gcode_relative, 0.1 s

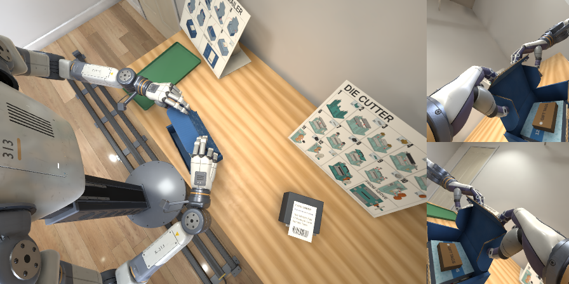R 432 -92 181, 41 67 -62, 32 53 78, 68, tips 14 6 124, 23 90 126, 6 88 125, -10 40 66, -21 39 60. L 421 75 181, 49 -61 -62, -39 49 -78, 69, tips 14 -5 124, 24 -90 125, 6 -88 125, -10 -40 66, -22 -39 59. Base. Camera 429 -281 798, 7 31 -95, 90 -42 -7

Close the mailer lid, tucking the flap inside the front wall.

T1 G91 G1 X0.0 Y0.0 Z0.0 A0.0 B0.0 C0.0 S65.7
T2 G91 G1 X-0.4 Y0.3 Z0.0 A0.0 B0.0 C0.0 S66.0
